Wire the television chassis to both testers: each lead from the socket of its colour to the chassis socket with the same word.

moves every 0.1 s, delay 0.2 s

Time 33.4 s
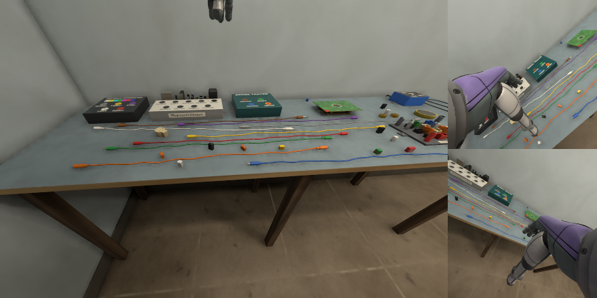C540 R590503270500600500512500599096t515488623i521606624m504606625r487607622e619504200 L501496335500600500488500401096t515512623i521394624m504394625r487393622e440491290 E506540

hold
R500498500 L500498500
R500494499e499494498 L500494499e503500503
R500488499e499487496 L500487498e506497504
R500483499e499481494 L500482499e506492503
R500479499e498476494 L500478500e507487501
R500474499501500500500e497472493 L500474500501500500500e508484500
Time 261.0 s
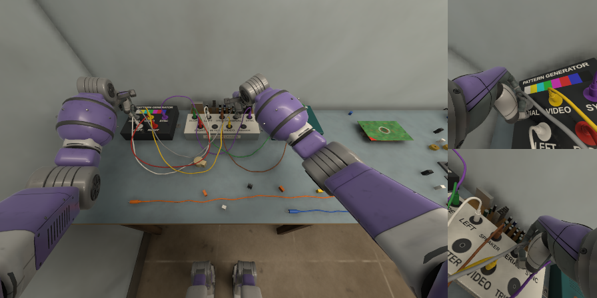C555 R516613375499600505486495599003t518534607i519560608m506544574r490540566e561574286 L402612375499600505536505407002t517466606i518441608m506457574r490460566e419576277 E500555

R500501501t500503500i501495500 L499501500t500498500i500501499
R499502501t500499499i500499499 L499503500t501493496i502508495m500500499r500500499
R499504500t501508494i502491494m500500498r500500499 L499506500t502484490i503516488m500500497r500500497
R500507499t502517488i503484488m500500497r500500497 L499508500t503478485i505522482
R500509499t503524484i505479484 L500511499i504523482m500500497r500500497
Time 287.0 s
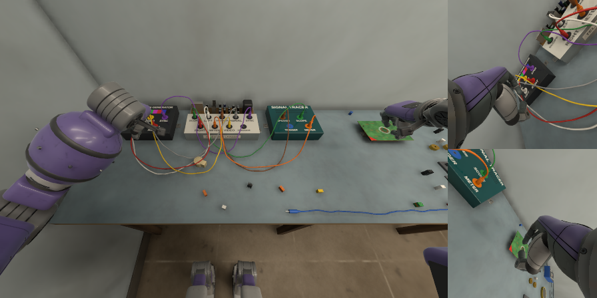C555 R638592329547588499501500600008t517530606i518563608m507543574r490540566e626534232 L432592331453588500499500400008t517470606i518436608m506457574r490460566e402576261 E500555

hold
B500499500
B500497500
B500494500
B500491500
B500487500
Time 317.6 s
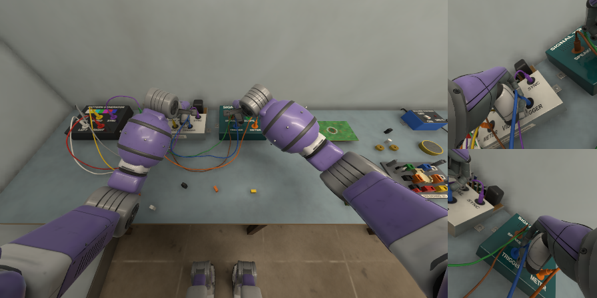C555 R516613361500600505486495599000t517536607i519553609m506545563r490543555e571577280 L464613361500600505498505400000t517465607i519445608m506455565r490457557e437591268 E500555

R500500500t503520487i504482485m500500502r500500502 Lt503482488i504516488m500500502r500501501
Rt502507496i502496494m500500504r500498506 Lt501493495i501504495r500501505
Rt501497499i499508498m500498508r500498507 Lt501502500i500494499m500500506
R500500501t500494500i498510498m500500506r500500507 Lt501505501i499492499m500501504r500501506
R500500501t500493501i498511500m500500506r500499506 Lt501506502i499491500m500500503r500501505
R501500501t500495500i499505500m500500502 L499500501t500504500i499496501m500500502r500502504
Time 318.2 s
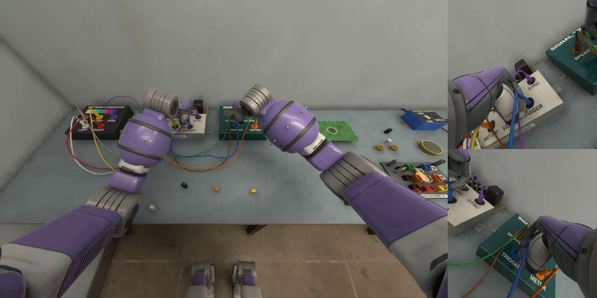C555 R516613361500600505486494599002t518534606i519559607m506543569r490541562e571577281 L464613361500600505498505400003t517466606i518441607m506456569r490458562e437591268 E500555

R510493501t500499500m500500502 L491495501t500501499m500500505r500501502
R520482502m500500502 L483488500t500499499
R523467501t500501500i500499501 L481474500m500500502
R521455498500501499500m500500502 L483463499m500500501
R526458488501502497500e524484500 L481458493501499502500
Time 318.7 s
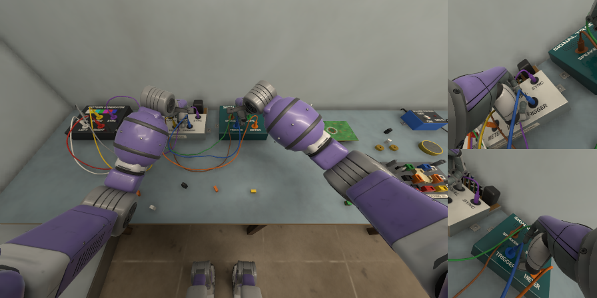C555 R521608362500600505486495599009t517530607i518564607m506544573r490540566e576574281 L459610361500600505498505400008t518470607i518436608m507456574r490460566e433589269 E500555

R535471478501502496500 L477465483501499504500
R543484470502503494500 L472475475501499506500
R546489467502503493500 L469484469501500507500
R546494466502504493500 L466490467502499507500
R547495465502504493500 L465493466502499507500
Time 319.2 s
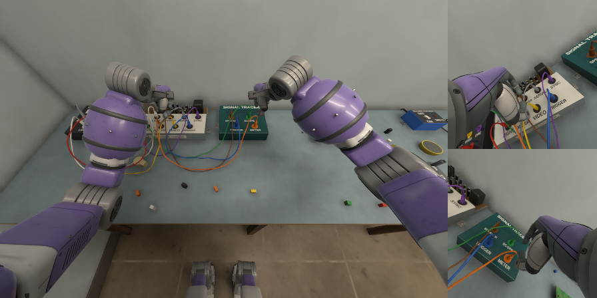C555 R540591351508599509490492599008t517530606i518563608m506544574r490540566e592569274 L446592352493599508499508400008t518469607i518436608m507457574r490460566e424587267 E500555

R547497466502503493500 L466495466502499507500
R547499466502503493500e540481461 L465497466502499507500
R547502466502504494500 L464500465502499507500
R547503466502504494500 L465502466501499507500
R547505467501503494500 L466504466501499507500
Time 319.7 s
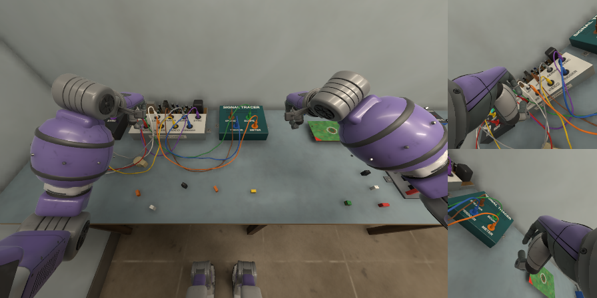C555 R562589335519597512494488599008t517530606i518563608m506544574r490540566e612561254 L429590337482598512499512401008t518469607i518436608m507457574r490460566e410588250 E500555

R547507467501503494500 L466506466501499506500
R546508467502503494500 L466508466501499506500
R546508467502503494500 L465509467502499506500
R545508467502503495500 L466509468502499506500
R544508468501503495500e500427479 L468509469501499506500
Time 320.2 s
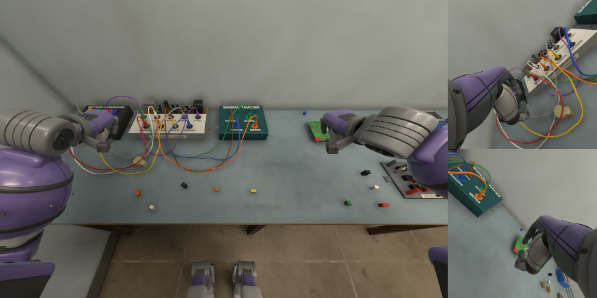C555 R589593316531594515499485599008t517530606i518563608m506544574r490540566e626534231 L408592318470594515499516401008t518469607i518436608m507457574r490460566e401587225 E500555

R538506472501502495500 L474507474501499505500
R529504479501502496500 L481505481501500504500
R516503489 L489502490
R507502496
hold
